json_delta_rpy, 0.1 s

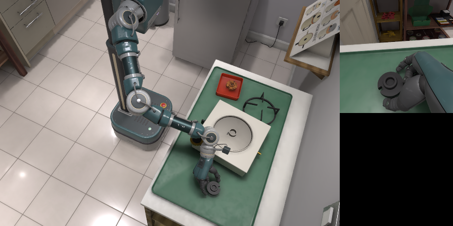R 652 -521 31, 58 -20 -79, -35 -94 -2, 44, tips 15 6 125, 15 87 126, 6 43 74, -10 40 66, -21 39 60. Base. Camera 610 -937 1216, -20 48 -85, 90 43 3

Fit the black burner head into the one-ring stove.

{"arm": {"position": {"x": 1.3, "y": -0.8, "z": -1.9}, "grip": 0.39, "thumb": {"thumb_x": 0.0, "thumb_y": 6.0, "thumb_z": 0.0}, "index": {"index_x": 0.0, "index_y": -5.0, "index_z": 0.0}}}
